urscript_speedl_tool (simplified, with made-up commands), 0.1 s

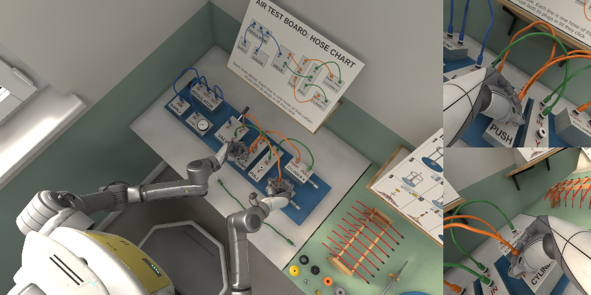R 136 1202 254, 8 53 84, 99 5 -13, 1, tips 18 39 123, 19 65 124, 7 47 80, -11 44 71. L 18 1240 365, 87 48 -9, -9 -4 -100, 0, tips 19 -46 121, 20 -59 123, 7 -47 74, -11 -45 65. Base. Camera 2036, -7 95 31, 100 7 0

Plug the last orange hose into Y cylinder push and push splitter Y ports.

right: speedl(in_tool([0.000, 0.000, 0.000, 0.00, 0.00, 0.00]), a=5)
right: rq_move(254)
right: set_thumb([-0.002, 0.051, -0.033])
right: set_index([0.008, -0.048, -0.037])
right: set_middle([0.001, -0.003, -0.014])
right: set_ring([0.000, 0.000, -0.011])
left: speedl(in_tool([0.000, 0.000, 0.000, 0.00, 0.00, 0.00]), a=5)
left: rq_move(255)
left: set_thumb([0.000, 0.000, 0.000])
left: set_index([0.000, 0.000, 0.000])
left: set_middle([0.000, 0.000, 0.000])
left: set_ring([0.000, 0.000, 0.000])
set_base([0.000, 0.000, 0.00])
